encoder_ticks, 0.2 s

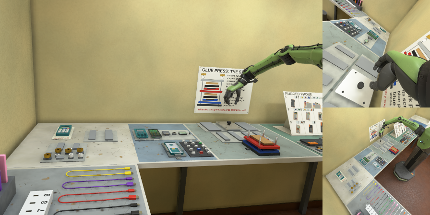R joints -52 98 48 51 85, 361 -675 175, 1 -1 -100, 96 27 0, 38, tips 15 20 124, 24 73 126, 6 73 126, -10 40 66. Torso joints 737. Base. Camera 775 914 478, 3 -97 -23, -100 -5 7
1451,3159,2594,2628,3016,38,15,20,124,24,73,126,6,73,126,-10,40,66,737,0,0,2048

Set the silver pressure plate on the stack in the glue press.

1452,3163,2586,2643,3021,38,15,20,124,24,73,126,6,74,126,-10,40,66,709,0,0,2048
